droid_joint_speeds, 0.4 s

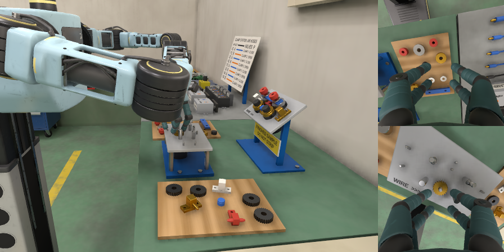R joints 76 22 -79 109 79 -99 145, 388 -15 118, 0 0 -100, 50 -87 0, 33, tips 18 -25 131, 19 24 131, -19 21 131, -19 -21 131. L joints 88 77 -88 119 90 -91 -57, 406 314 137, 0 0 -100, 16 99 0, 36, tips 19 26 131, 19 -26 131, -19 -26 131, -19 26 131. Torso joints 727. Base. Camera 308 -759 392, 16 93 -34, 99 -16 3

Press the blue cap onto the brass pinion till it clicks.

[0.17, 0.60, 0.00, 0.11, 0.26, -0.01, -0.67, 0.74, 0.000, -0.005, 0.004, 0.000, 0.012, 0.004, 0.000, 0.019, 0.004, 0.000, -0.019, 0.004, 0.00, 0.00, 0.00, 0.00, 0.00, 0.00, 0.01, 0.68, 0.000, 0.000, 0.000, 0.000, 0.000, 0.000, 0.000, 0.000, 0.000, 0.000, 0.000, 0.000, -0.001, 0.000, 0.000, 0.000]
